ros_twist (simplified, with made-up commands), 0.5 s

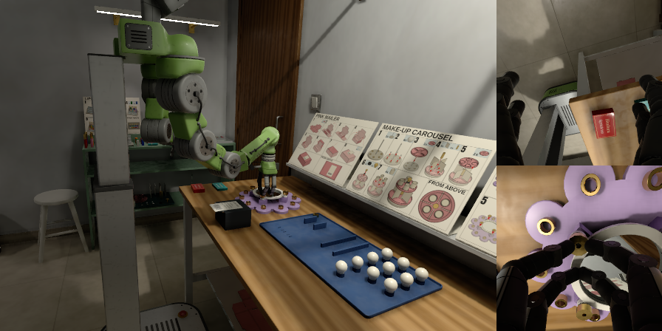R 515 48 73, 0 0 -100, 8 100 0, 10, tips 18 -12 144, 18 14 145, -18 4 146, -18 -5 145. L 268 564 151, 0 0 -100, 95 -31 0, 126, tips 18 74 147, 18 -74 147, -18 -74 147, -18 74 147. Base. Camera -130 -1120 539, 41 88 -25, 91 -42 4

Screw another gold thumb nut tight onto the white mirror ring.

right_twist: {linear: {x: -0.003, y: -0.012, z: 0.000}, angular: {x: -0.01, y: 0.01, z: -0.65}}
right_gripper: {position: 0.000}
right_thumb: {thumb_x: 0.000, thumb_y: 0.000, thumb_z: 0.000}
right_index: {index_x: 0.000, index_y: 0.000, index_z: 0.000}
right_middle: {middle_x: 0.000, middle_y: 0.000, middle_z: 0.000}
right_ring: {ring_x: 0.000, ring_y: 0.000, ring_z: 0.000}
left_twist: {linear: {x: 0.000, y: 0.000, z: 0.000}, angular: {x: 0.00, y: 0.00, z: 0.00}}
left_gripper: {position: 0.126}
left_thumb: {thumb_x: 0.000, thumb_y: 0.000, thumb_z: 0.000}
left_index: {index_x: 0.000, index_y: 0.000, index_z: 0.000}
left_middle: {middle_x: 0.000, middle_y: 0.000, middle_z: 0.000}
left_ring: {ring_x: 0.000, ring_y: 0.000, ring_z: 0.000}
cmd_vel: {linear: {x: 0.000, y: 0.000}, angular: {z: 0.000}}
